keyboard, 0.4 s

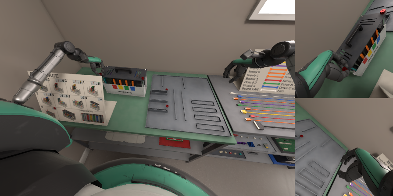R 433 336 418, 1 100 0, 2 0 100, 28, tips 15 25 124, 24 68 125, 7 68 125, -10 40 66, -21 39 60. L -311 390 541, -2 100 0, -56 -2 -83, 8, tips 17 -33 124, 24 -53 125, 6 -58 125, -10 -40 62, -21 -39 56. Base. Head 17 49. Camera 572, -1 77 64, 100 1 0

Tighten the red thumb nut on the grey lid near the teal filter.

L> a2 f1 s1 e42 x1 thumb 1 13 4 index 1 -5 2 middle 0 -8 3 ring 0 0 2
